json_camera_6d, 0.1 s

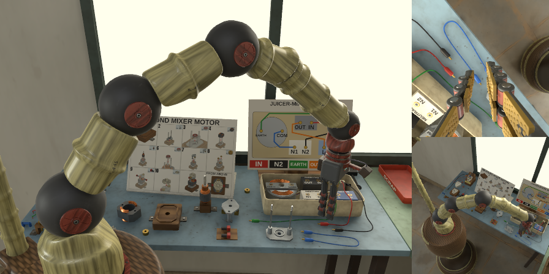R 367 217 1046, 1 90 43, -65 34 -68, 20. Base. Camera 792, -2 -90 -44
{"arm": {"position": [0.367, 0.217, 1.046], "rotation": [0.763, 0.272, -0.586, -0.646, 0.338, -0.684], "gripper": 0.020}, "base": [0.000, 0.000, 0.000]}

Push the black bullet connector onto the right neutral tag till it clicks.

{"arm": {"position": [0.395, 0.229, 1.069], "rotation": [0.864, 0.203, -0.462, -0.504, 0.388, -0.772], "gripper": 0.020}, "base": [0.000, 0.000, 0.000]}
